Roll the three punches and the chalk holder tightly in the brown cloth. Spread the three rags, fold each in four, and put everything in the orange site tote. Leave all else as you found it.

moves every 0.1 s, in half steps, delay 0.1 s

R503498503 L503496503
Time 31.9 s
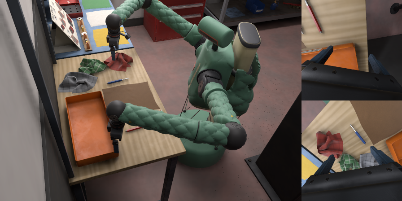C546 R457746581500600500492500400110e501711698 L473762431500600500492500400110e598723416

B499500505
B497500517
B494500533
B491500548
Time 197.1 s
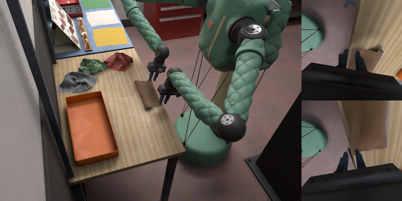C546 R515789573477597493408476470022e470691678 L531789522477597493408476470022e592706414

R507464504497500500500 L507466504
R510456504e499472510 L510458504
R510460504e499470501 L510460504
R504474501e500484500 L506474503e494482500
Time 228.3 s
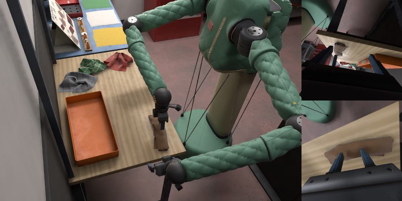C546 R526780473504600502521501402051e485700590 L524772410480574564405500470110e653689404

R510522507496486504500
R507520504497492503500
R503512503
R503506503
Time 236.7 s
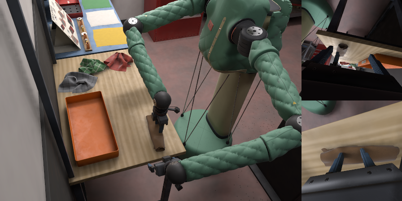C546 R523786472500600501530501405051e485701589 L524772410480574564405500470110e653689404

R492500500
R492498500
R490498499
R491500498
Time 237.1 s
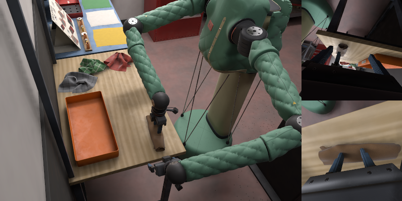C546 R521787471500600501530501405051e485701589 L524772409480574564405500470110e653689404

R493500499
R492500500
R490500499
R490500499
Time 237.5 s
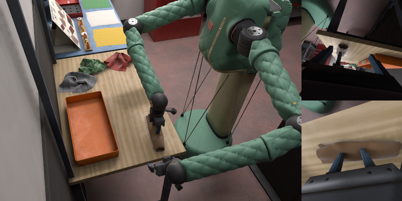C546 R519787471500600501530501405052e485702589 L524772409480574564405500470110e653689404

R492500500
R490500499
R490500499
R490500499
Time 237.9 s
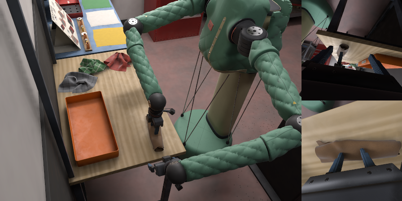C546 R517787470500600501530501405051e485702589 L524772410480574564405500470110e652689404

R490500499
R489500501
R490500499
R490500499
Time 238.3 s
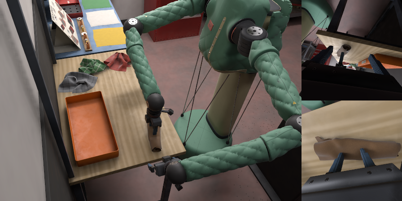C546 R515788469500600501530500405052e485702589 L524772409480574564405500470110e652690404

R490500499
R489498501
R490498499
R492500500
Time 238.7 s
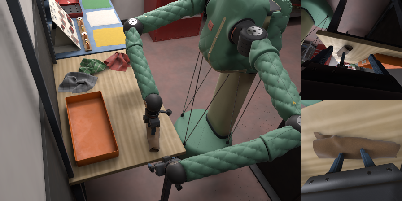C546 R513788469500600501530501405051e485702589 L524772409480574564405500470110e652690404

R492500500
R490498499
R490498499
R490500499
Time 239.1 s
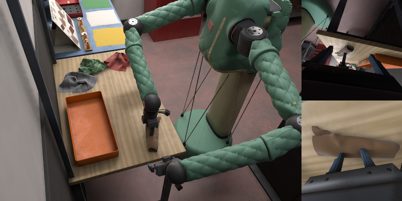C546 R511788468500600501530501405051e486702589 L524772410480574564405500470110e652689404

R490500499
R492498500
R492498500
R490500499
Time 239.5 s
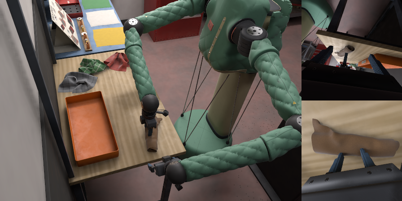C546 R509788467500600501530501405051e486702589 L524772410480574564405500470110e652689404

R490500499
R492498500
R490498499
R490498499
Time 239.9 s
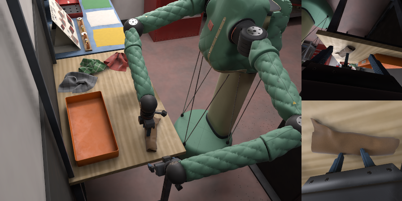C546 R507788467500600501530501405051e486702588 L524772409480574564405500470110e652689404

R492500500
R494498500
hold
hold
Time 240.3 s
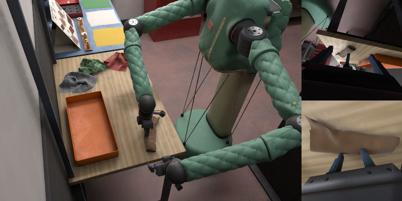C546 R505788466500600501530501405051e486702588 L524772410480574564405500470110e653689404

R500500503
hold
R502494504500500500490
R503490503500500500490
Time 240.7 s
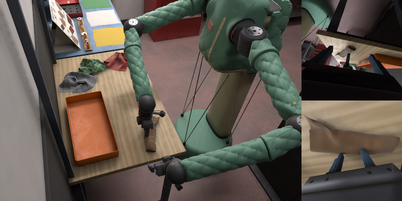C546 R505788466500600501530501405051e486702588 L524772409480574564405500470110e653689404

R504482504500502500490
R509472505499502501489
R515470511499508501500
R526476516500518500500
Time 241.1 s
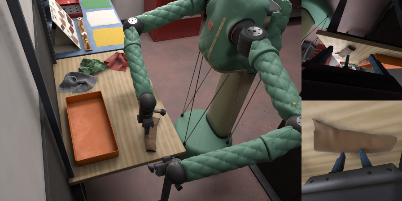C546 R506784466500600500529500404041e485701589 L524772409480574564405500470110e653689404

R532486521500524500500
R537492522500528500500
R537500522499526499500
R534508519499522499500
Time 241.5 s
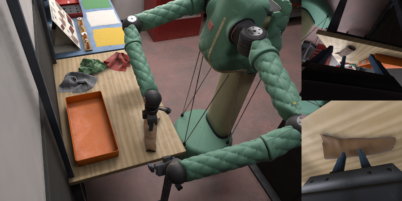C546 R512782470500600500511500401037e484699591 L524772410480574564405500470110e653689404

R523512513500514500500
R516512506
R507508504
R503502503
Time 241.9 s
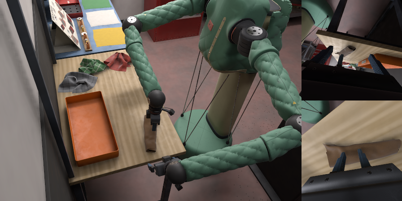C546 R517785472500600500503500400037e484701592 L524772409480574564405500470110e653689404

hold
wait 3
R500498503
R500500503
hold
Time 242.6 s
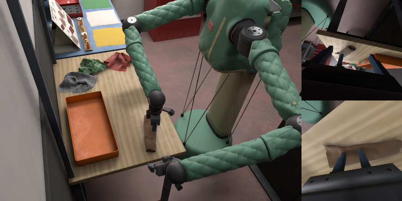C546 R517785472500600500503500400037e484701592 L524772409480574564405500470110e653689404

R503500503
hold
R503500503
hold
